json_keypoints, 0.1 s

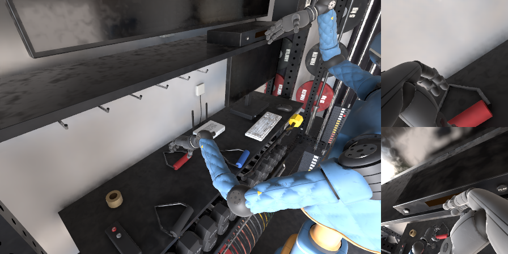R 438 -167 594, -5 89 -44, 98 -5 -22, 96, tips 17 -13 122, 29 106 124, 6 107 125, -18 107 121. L 675 233 77, 26 -1 -96, -96 -10 -26, 66, tips 17 -6 124, 27 -88 125, 6 -88 124, -16 -88 121. Camera 98 757 722, 59 -60 -54, -73 -68 -4
{"right": {"points": [444.4, -274.5, 647.6, 381.2, -164.4, 607.0, 494.3, -169.9, 581.9], "thumb": [16.8, -12.7, 121.9], "index": [29.1, 105.9, 123.5], "middle": [5.6, 107.0, 124.6], "ring": [-18.0, 106.8, 121.1]}, "left": {"points": [643.9, 234.2, 193.2, 634.2, 228.7, 66.3, 716.6, 236.9, 88.6], "thumb": [16.8, -5.6, 123.8], "index": [27.3, -87.8, 125.0], "middle": [5.6, -87.8, 124.4], "ring": [-16.3, -88.1, 121.0]}}

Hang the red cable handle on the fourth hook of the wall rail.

{"right": {"points": [444.6, -274.5, 647.6, 381.5, -164.4, 606.9, 494.6, -169.9, 581.8]}, "left": {"points": [644.2, 233.6, 193.2, 634.9, 228.1, 66.3, 716.8, 236.4, 88.6], "thumb": [16.8, -6.6, 123.8], "index": [27.3, -87.4, 124.8], "middle": [5.6, -86.9, 124.4], "ring": [-16.7, -87.8, 120.8]}}
